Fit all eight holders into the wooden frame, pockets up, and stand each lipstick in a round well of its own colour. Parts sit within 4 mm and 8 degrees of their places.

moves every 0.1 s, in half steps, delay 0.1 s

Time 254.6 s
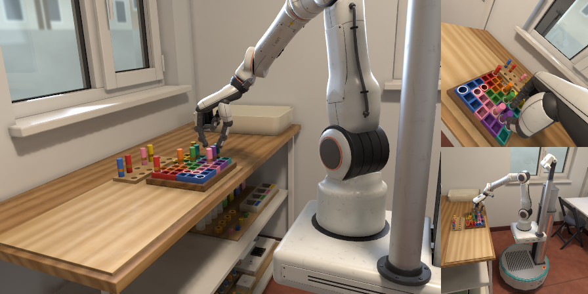C516 R488578552492600501402492517013t521542677i522591678m509561602r486558589l469557579e564474466

R431478531i499506500m500500503r500500503l500500502
R418486537m500500502r500500503l500500502
R409490539l501500502
R409492539
R409496539l501499501
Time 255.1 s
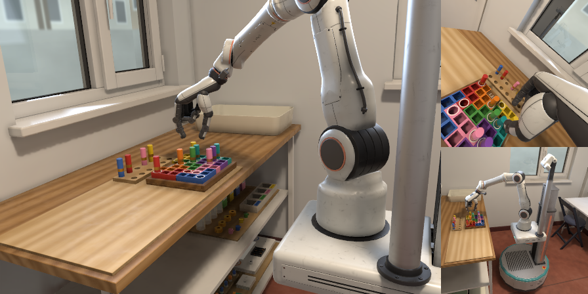C516 R467573561493600500402494517024t521535677i522598678m509562605r486558594l469557582e553479479

R409498539l500499501
R411500541l500499501
R412500539l500499501
R415506537l501499501
R427510532
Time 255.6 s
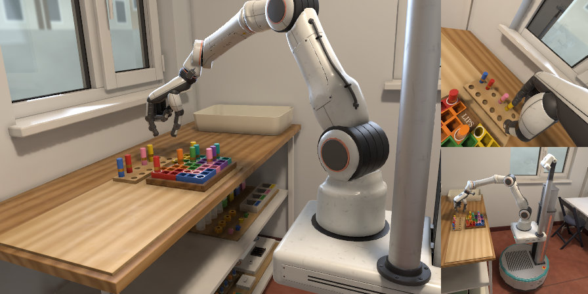C516 R443573573494600499402494517024t521534677i522598678m509562605r486557594l469556584e539490493

R446518523
R468522515
R485516508
hold
hold
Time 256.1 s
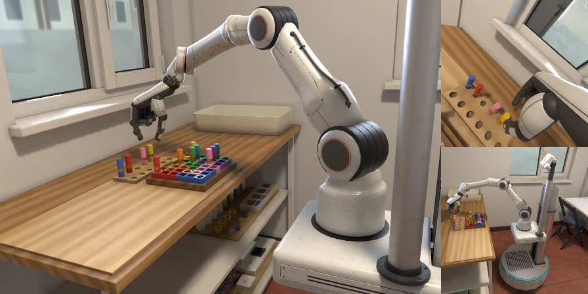C516 R432578577493600500402493517024t521534677i522598678m509562605r486557594l470555584e533495498

R503498497503500500500
R502498499
hold
R502500499t500503500i500496500
R502510499t500508500i500490500
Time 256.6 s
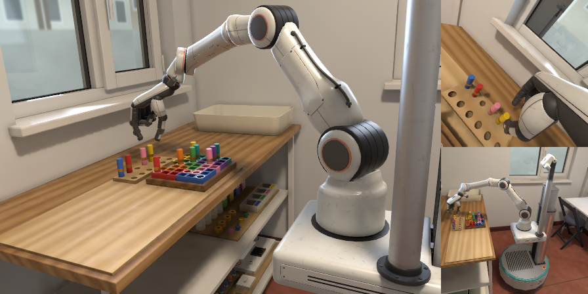C516 R432578577493600501402493517024t521534677i522598678m509562605r486557594l470555584e533495497

R502518499t500512500i501487500
R502524499t500511500i500493499
R502522499t500503500i500495499
R502520499t500503500
R502516499t500501499i500496499r500500499
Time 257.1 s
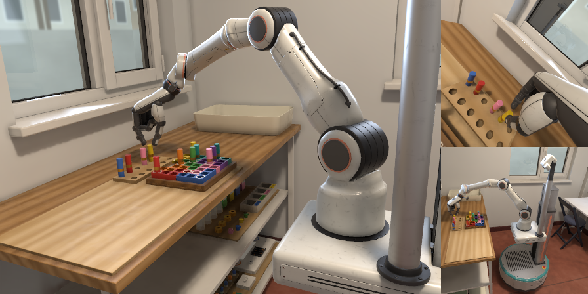C516 R432584577493600501402493517006t522546677i522586678m509562605r486557594l470555584e533496498

R502512499t500501500i500499500r500499500
R502508499t500502499i500498499r500500499
Rt500507498i501494498m500500497r500500497l500501498
Rt501512497i502490497m500499495r500500496l501500496
R502498499r500500496l501501496
